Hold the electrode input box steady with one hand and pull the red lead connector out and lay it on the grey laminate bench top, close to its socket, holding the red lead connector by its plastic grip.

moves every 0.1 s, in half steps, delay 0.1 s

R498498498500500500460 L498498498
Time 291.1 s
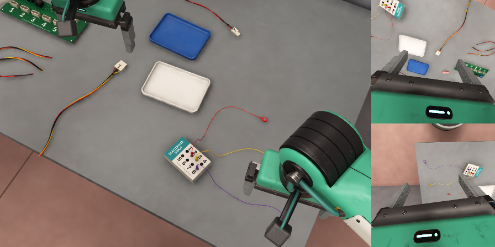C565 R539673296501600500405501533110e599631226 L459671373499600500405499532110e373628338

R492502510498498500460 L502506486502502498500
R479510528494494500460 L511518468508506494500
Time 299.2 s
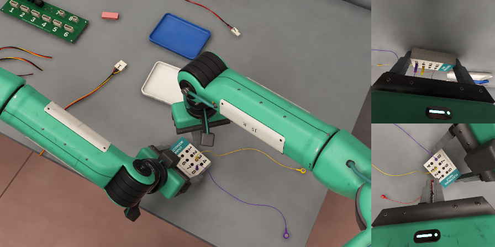C565 R507724343496599489404493473004e573649283 L496737335542579545428499569090e398654348

R520504512536488513500
R520508512536488515500
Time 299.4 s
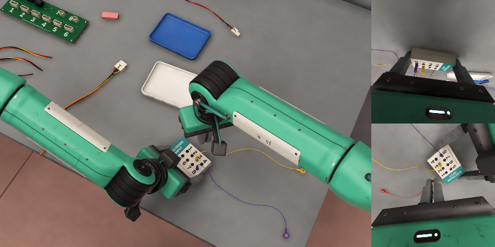C565 R509725345491600502406492467004e579651278 L496737335542579545428499569090e398654348

R520512512536488515500
R518516512536488513500
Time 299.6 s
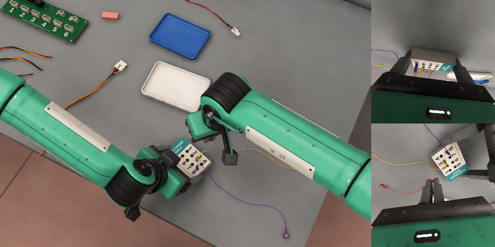C565 R512726346485598514408492462004e584653273 L496737335542579545428499569090e398654348

R516516510534488513500
R514518508534488513500e539532455
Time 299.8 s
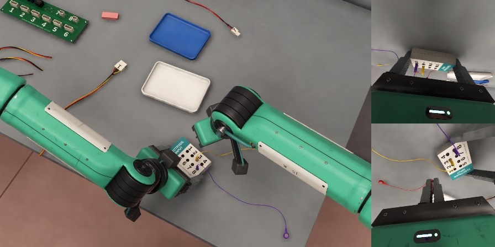C565 R513728347480595525410493457004e589657268 L496737335542579545428499569090e398654348

R514520508536488515500e537534453
R510524506536488515500
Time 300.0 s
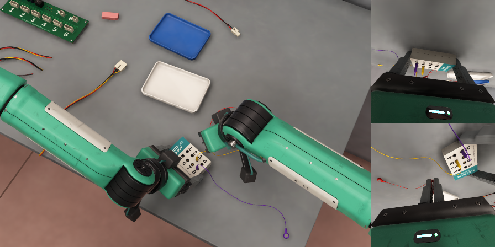C565 R515730348474590536413494452004e593660263 L496737335542579545428499569090e398654348

R508524504534488513500
R506522502532488511500
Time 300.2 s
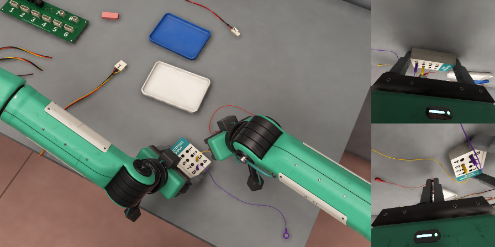C565 R516733349468583545415496447004e596664258 L496737335542579545428499569090e398654348

R504518502528490511500
R502516500522492508500
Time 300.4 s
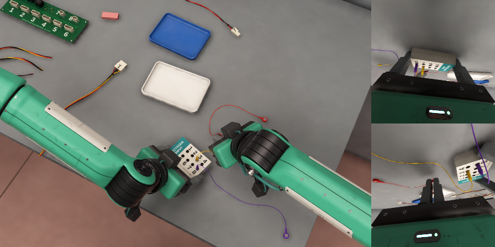C565 R516735349463577552417498444004e598668254 L496737335542579545428499569090e398654348

R500512500518494506500
R498508498512496506500
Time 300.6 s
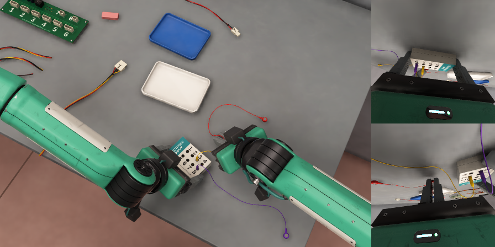C565 R517737349460573556419500441004e599671252 L496737335542579545428499569090e398654348

R496504498508498504500
hold
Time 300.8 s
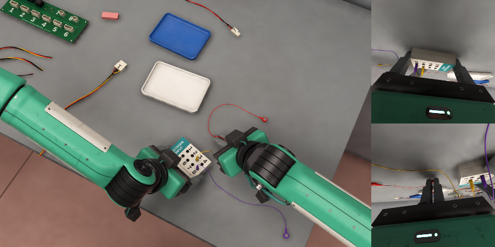C565 R517738349458570557420500441004e600673251 L496737335542579545428499569090e398654348

R498500498502500500500
hold
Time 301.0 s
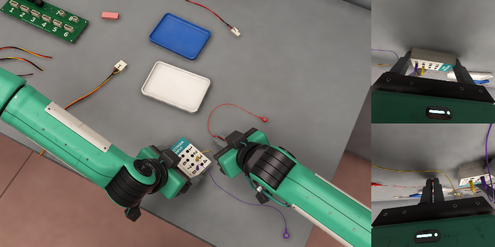C565 R517738349458570558420501441004e600673251 L496737335542579545428499569090e398654348

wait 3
R496498500
hold
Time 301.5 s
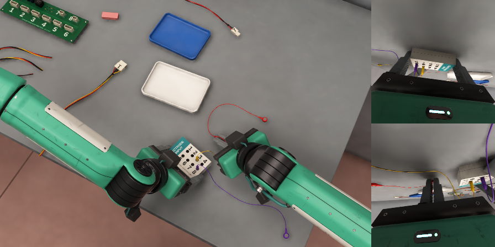C565 R517738349458570558420501441004e600673251 L496737335542579545428499569090e398654348

hold
hold
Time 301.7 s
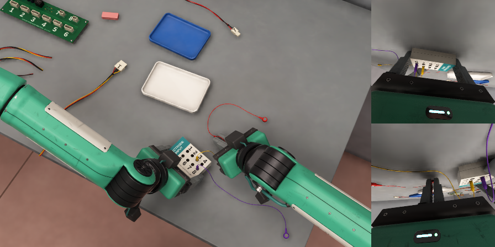C565 R516738349458570558420501441004e600673251 L496737335542579545428499569090e398654348

R496498498500500500516 L498498498500500500521
hold
hold
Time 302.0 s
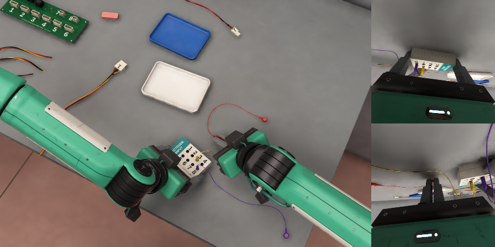C565 R516738349458570558420500441015e600673251 L496737335542579545428499569102e398654348

hold
hold
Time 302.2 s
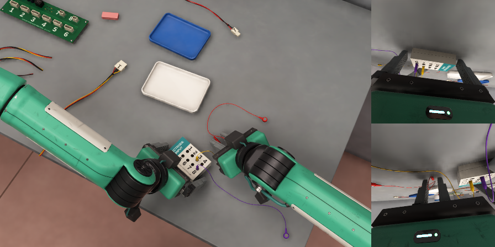C565 R516738349458570558420500441020e600673251 L496737335542579545428499569110e398654348

hold
hold
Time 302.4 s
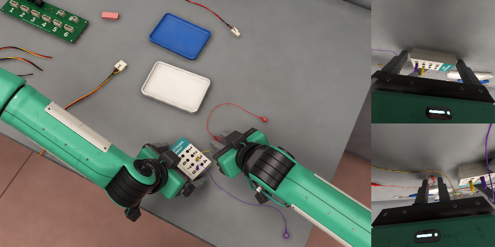C565 R516738349458570558420500441020e600673251 L496737335542579545428499569110e398654348

hold
R500494496 L496494498
R502486494 L492488494
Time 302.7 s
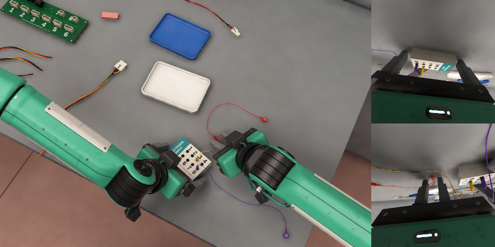C565 R516738349458570558420500441020e600673251 L496737335542579545428499569110e398654348

R504474490 L488480490
R504460486 L484470484
